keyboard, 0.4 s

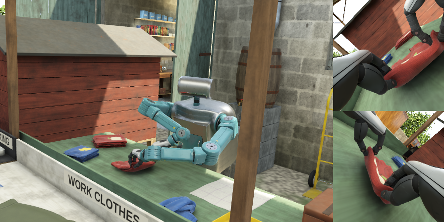R -27 657 1791, -26 97 2, -96 -26 9, 3, tips 16 40 122, 21 58 125, 4 59 125. L -130 659 1694, -29 89 36, 56 46 -68, 4, tips 17 -40 123, 22 -59 125, 4 -58 125. Base. Camera 718, 1 20 98, 100 -6 0

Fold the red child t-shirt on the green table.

R> a8 r38 w9 k1 q1 l1 x3 thumb 0 1 0 L> a8 r39 w7 k1 q1 l1 x4
